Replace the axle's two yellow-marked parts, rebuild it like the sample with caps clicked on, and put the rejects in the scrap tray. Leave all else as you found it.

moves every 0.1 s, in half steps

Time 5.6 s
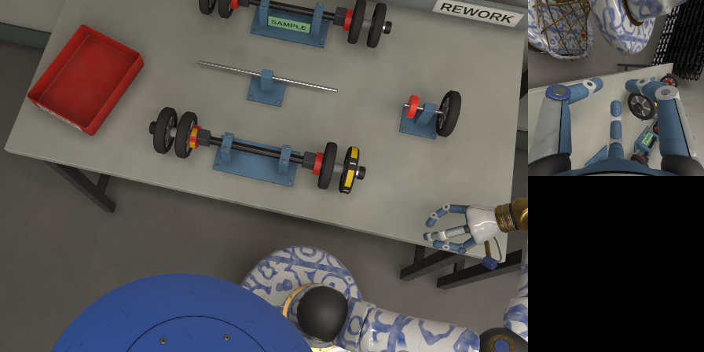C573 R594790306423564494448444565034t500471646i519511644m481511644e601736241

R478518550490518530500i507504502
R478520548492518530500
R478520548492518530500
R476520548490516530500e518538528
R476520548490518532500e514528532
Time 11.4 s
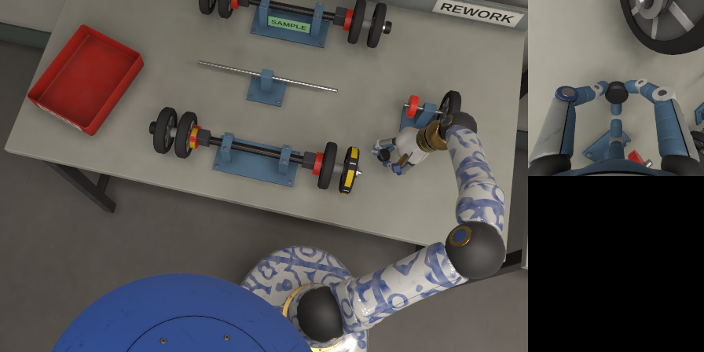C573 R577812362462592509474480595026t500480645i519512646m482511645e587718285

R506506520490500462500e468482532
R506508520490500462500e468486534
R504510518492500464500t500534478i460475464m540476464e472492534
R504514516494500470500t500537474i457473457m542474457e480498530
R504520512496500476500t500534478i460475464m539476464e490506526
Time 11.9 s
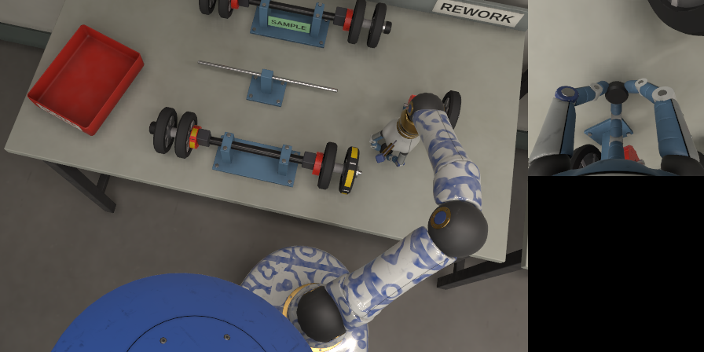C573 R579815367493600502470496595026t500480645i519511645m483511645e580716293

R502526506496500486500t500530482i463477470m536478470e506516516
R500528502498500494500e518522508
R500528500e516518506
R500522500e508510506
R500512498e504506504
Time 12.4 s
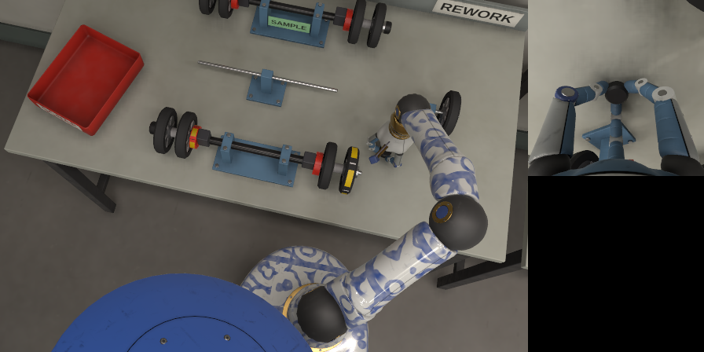C573 R579821368500600500470500596026t500480645i519511645m482511645e582720296

R500512498t500535477i459476464m539477464
Rt500538473i456474457m542475458
Rt500541468i454473450m545473451
hold
R500508500500500500500t500540469i454472451
R500504500t500532479i461476467m538477467
R500500500t500512494i484490492m516491492
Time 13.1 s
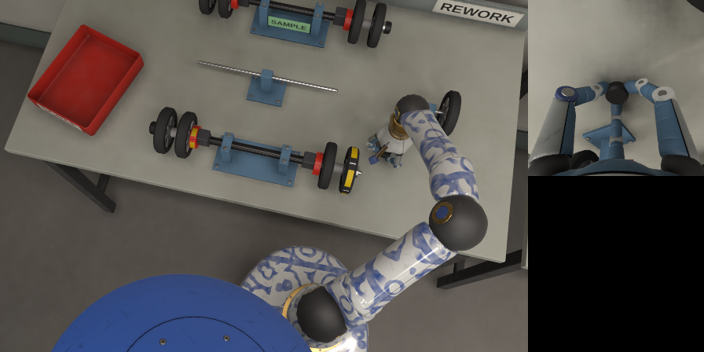C573 R579821368500600500470500595025t500481645i518512645m483511645e582720296

R500498500t500499500i500500501m500500501
R500498500t500499500i501501500m499500500
Rt500499500i501501500m499501500
Rt500499499i501501499m499501499
Rt500497499i502501499m498502499
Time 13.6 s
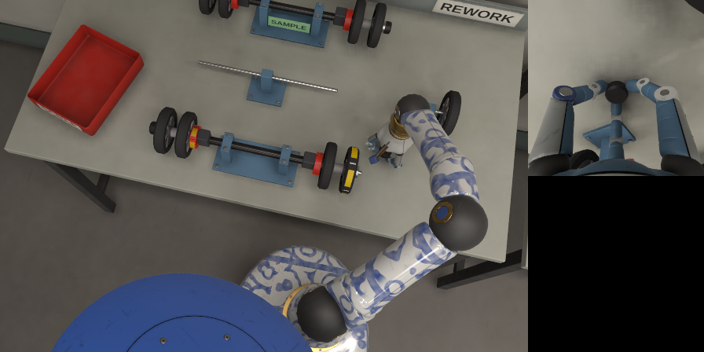C573 R579820368500600500470500595032t500477645i521513646m480512646e582720296

hold
Rm498501500
Rt500499501i501501501m498501501
Rt500498501i502500501m497501501
R500496500t500498502
R500480500t500498501
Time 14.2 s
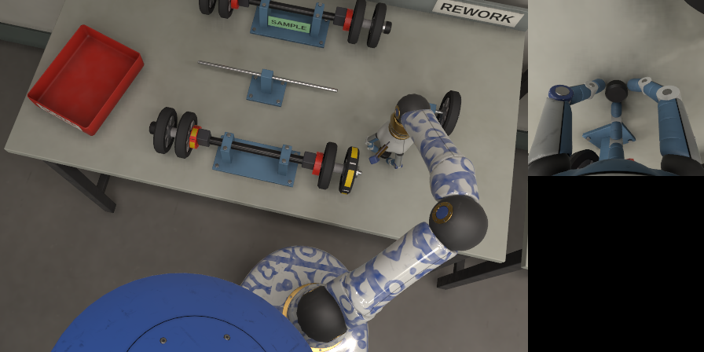C573 R579820368500600500470500595039t500473646i524514646m477514646e582720296

R500464500500500502500m499500500
R498462496502500508500
R496468494504500514500
R496478488504500524500
R494486484506500532500
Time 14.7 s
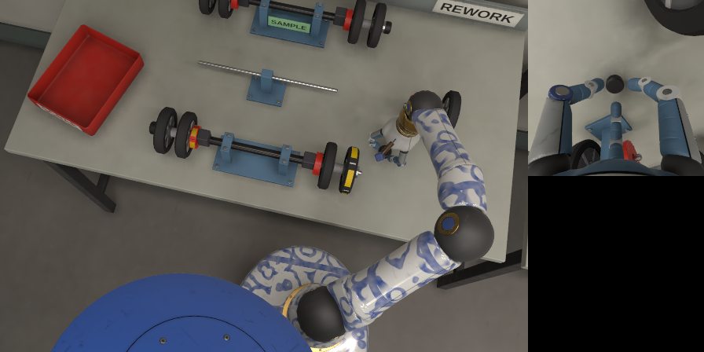C573 R578812366490599503471494595040t500472646i524514646m476514646e584718290

R494492482508500536500
R492494480510500536500
R492494480510500536500
R492496480508500536500
R492496480508500538500
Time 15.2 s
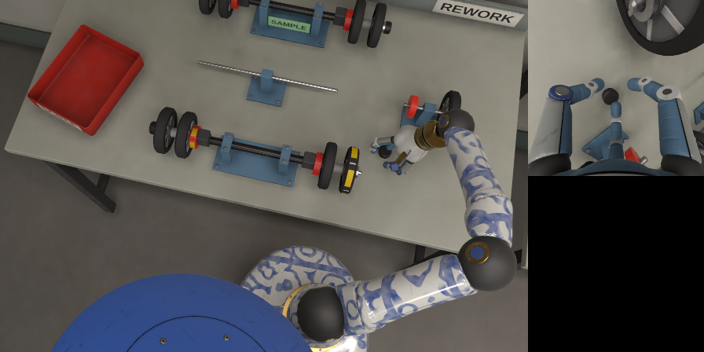C573 R575810361458590510475478594040t500472646i524514646m476514646e596727278

R492496480508500538500e538548466
R492496480508500538500e534548468
R492496482508500538500
R492498480508500536500
R492498480508500536500
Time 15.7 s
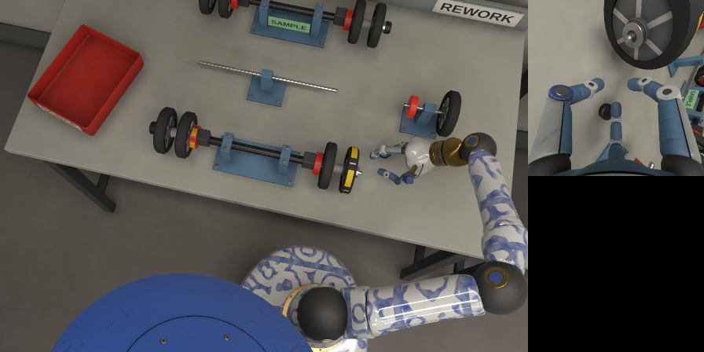C573 R572808356430570516485464592040t500472646i524514646m476514646e605741269

R492496480508500536500
R494496480508500538500e518550476
R492496480508500538500e512536484
R492496480508500536500e508526492
R492496480510500536500e506520496
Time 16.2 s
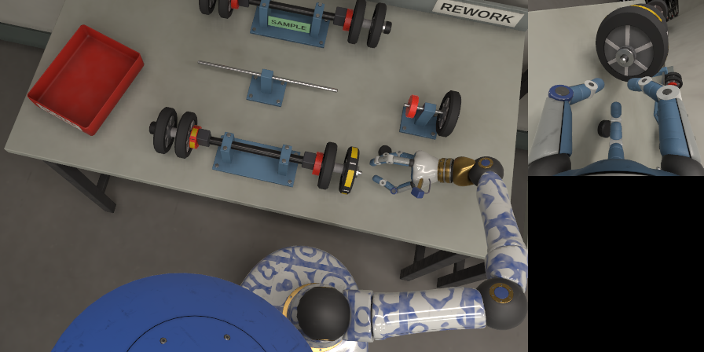C573 R570806351411541520500455589040t500472646i524514646m476514646e610752263

R492496480510500536500e506522500
R490496480508498536500e506528500
R488494482508498536500e506530500
R484494486506500532500e506528502
R480496490506500526500e504522498
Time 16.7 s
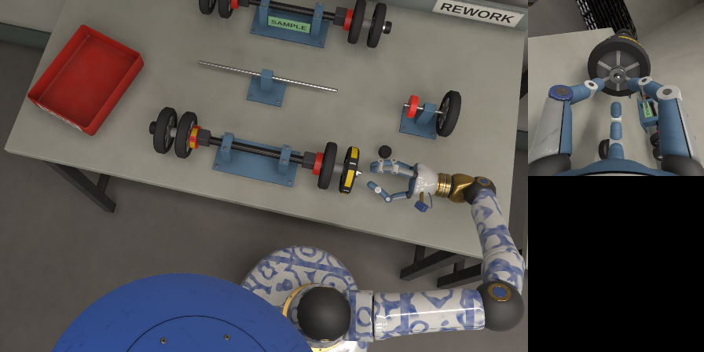C573 R567804346403508522515450585040t500472646i524514646m476514646e611759263

R470498498504500516500e502510508
R462498504502500508500e498492516
R462500508e496484516
R468500508
R482500504
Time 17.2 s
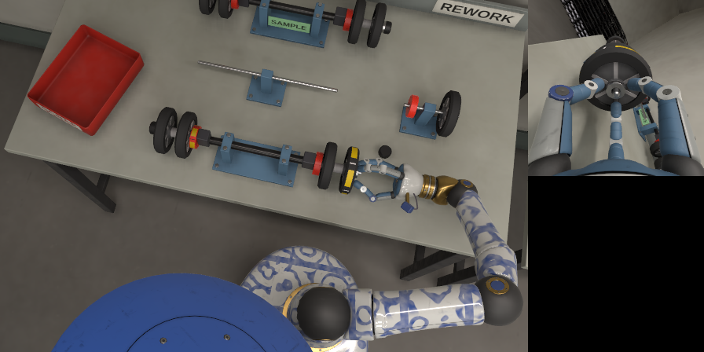C573 R558803347403500522519450584040t500472646i524514646m476514646e611758266

hold
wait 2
Rt500502500i498499500m501499500
Rt500504500i497498500m503498500
Rt500504500i496498500
Rt500504500m503498500
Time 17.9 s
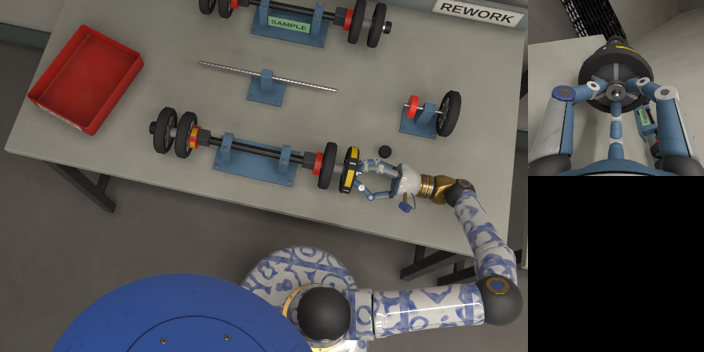C573 R557803347403500522519450584034t500476646i521512646m478513646e611758265

Rt500504500i496498500m503498500
Rt500504500m503498500
Rt500504500i497498500m503498500
Rt500499500i501500500m503498500
Rt500499500m503498501
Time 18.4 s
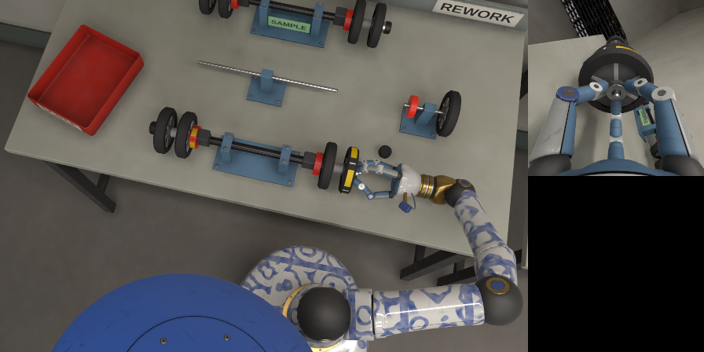C573 R557804347403500522519450584027t500479647i519511647m481511646e611758265

Rt500501499i499499499m500501500
Rt500505498i495497498m503498498
hold
Rt500504499
Rm503498499
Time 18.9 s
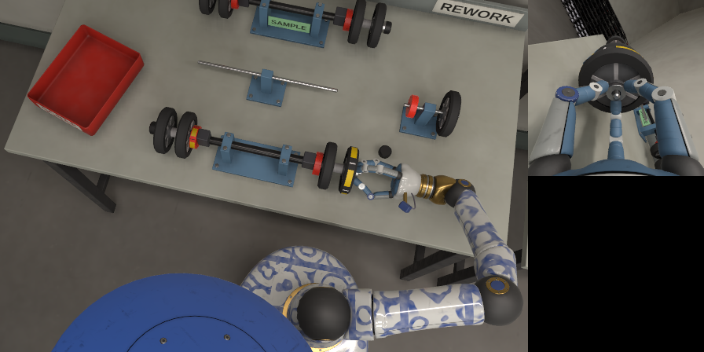C573 R557804347403500522519450584026t500479646i519511646m482510646e611758265

hold
hold
R518500496
R536500492
R540500492498500496500
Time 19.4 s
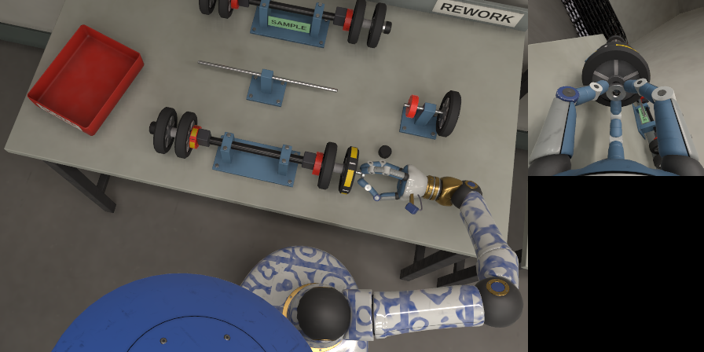C573 R562804346403501522519450584026t500479646i518511646m482510646e611759265

R534500498496500488500
R526500506496500478500
R518500512494500470500
R512500516492500468500
R510502516492500466500e478438520
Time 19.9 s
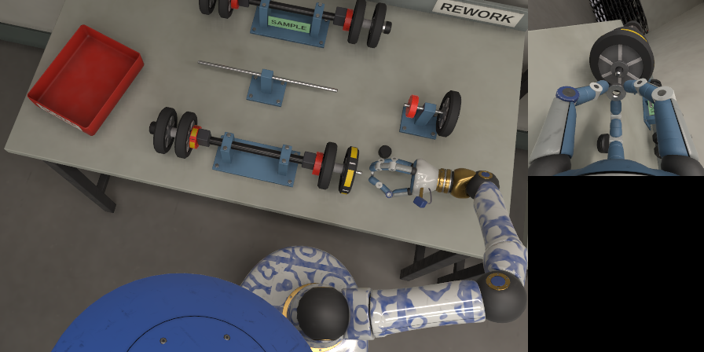C573 R568804348406525522507451587026t500479646i518511646m482510646e609749267

R510502518492500464500
R508500520492500464500
R508498520492500464500
R508500520492502464500
R508500518492502464500
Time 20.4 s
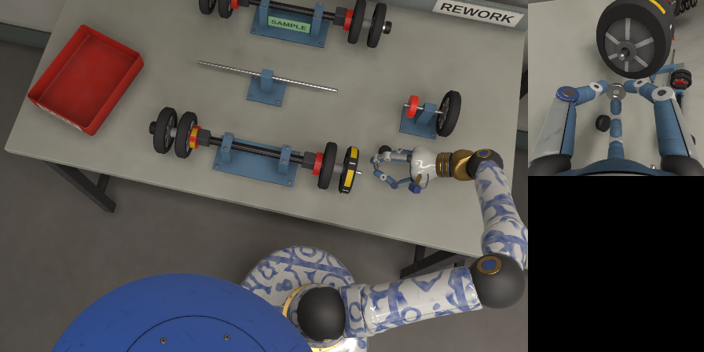C573 R571806354419556519492458590026t500479646i518511646m482510646e601734272

R506500518492500464500e460442526
R506500520492500462500e456444528
R508500520492500464500e456450526
R508498518492500464500e462460520
R508498520492500464500e466468516
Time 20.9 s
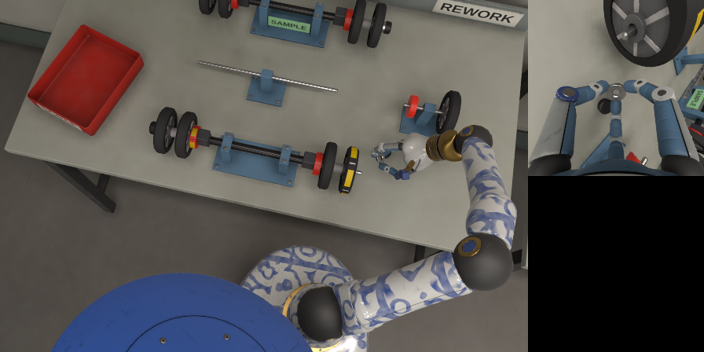C573 R573806358440579515481468593026t500479646i518511646m482510646e591720279

R508500520492500464500e464468520
R508500520492502464500e462470522
R508500518492502462500e466474520
R508500518492500464500i495498499m503499499e468480520
R508500518492500464500e470482524
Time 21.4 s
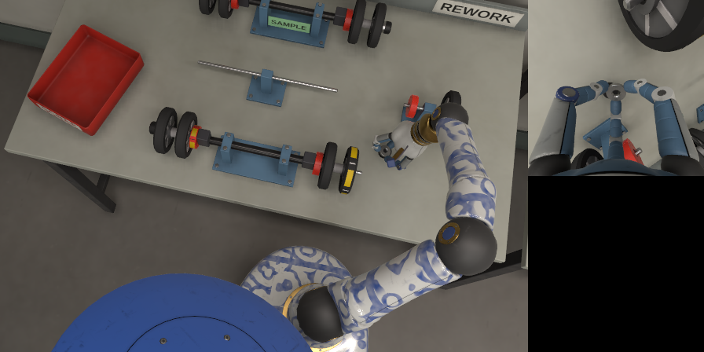C573 R577807364473596508473484595026t500479646i518511646m482510646e582714285

R508502518492500464500e472486526
R508506518494500466500e476492526
R508510516494500468500e480498526
R506514510496500476500e490502522
R502516506498500484500e496504516
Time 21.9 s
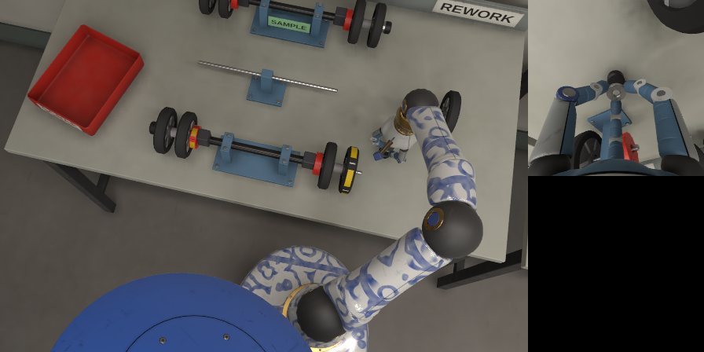C573 R579810367500600503470497595026t500480646i518511647m482510646e577712291

R502512504
hold
hold
hold
R498516498e512512502
R498532498e524522506
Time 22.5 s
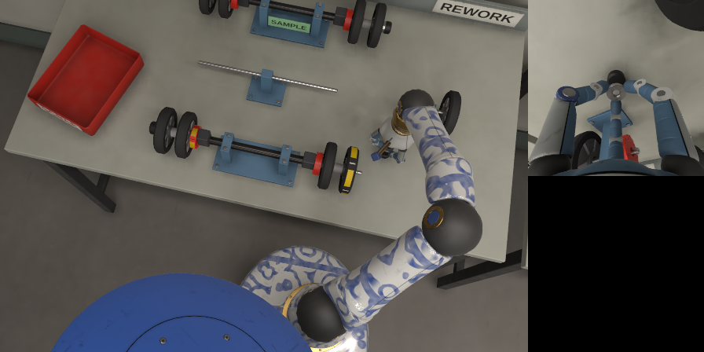C573 R579812368502600503470497595026t500480646i518511647m482510646e577714293

R500534500e520520508
R500526500i497498498m503499499e510514508
R500516498t500501500i499499500m501500500e504508506
Rt500499500i501500500m499500500e502502502
Rt500498500i501501500m499501500
